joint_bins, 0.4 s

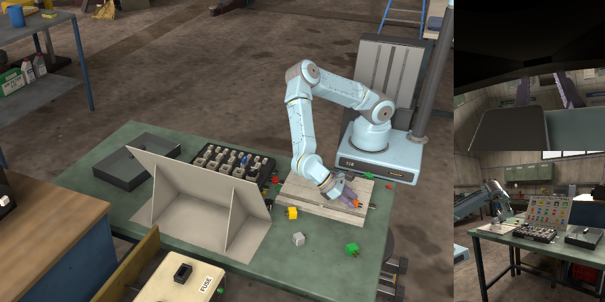R joints 48 58 50 101 2 56 51, 566 12 31, -1 82 -57, -100 -1 1, 36. Torso joints 489. Base. Camera 1688 81 941, -76 -34 -56, -41 91 -1

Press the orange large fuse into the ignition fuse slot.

128 128 128 128 128 128 128 0 128 128 128 128
